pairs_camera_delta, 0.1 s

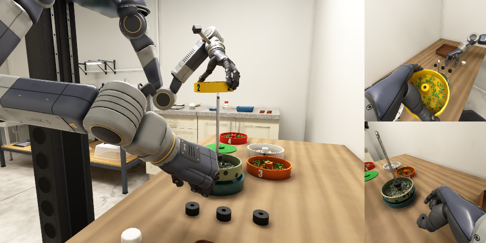R 25 123 455, 0 70 71, 100 -1 1, 27, tips 15 17 124, 15 76 125, 6 43 75, -10 40 66, -21 39 59. L 100 -121 719, -37 92 -15, -61 -12 78, 96, tips 15 24 116, 22 -117 118, 4 -116 120, -12 -114 118, -28 -105 101. Base. Camera 268, -1 -99 -16

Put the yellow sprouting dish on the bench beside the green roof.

R: position x=+7 y=-35 z=+5 rotation rx=+0.1 ry=+7.4 rz=+1.3 thumb thumb_x=+0 thumb_y=+0 thumb_z=+0 index index_x=+0 index_y=+0 index_z=+0 middle middle_x=+0 middle_y=+0 middle_z=+0 ring ring_x=+0 ring_y=+0 ring_z=+0 little little_x=+0 little_y=+0 little_z=+1 | L: position x=+1 y=+44 z=+25 rotation rx=+0.6 ry=+3.2 rz=+0.1 thumb thumb_x=-2 thumb_y=-3 thumb_z=+1 index index_x=-2 index_y=+11 index_z=+4 middle middle_x=+1 middle_y=+7 middle_z=+2 ring ring_x=+1 ring_y=+4 ring_z=+2 little little_x=+0 little_y=+0 little_z=+0 | base forward=+0 left=+0 turn_left=+0.0
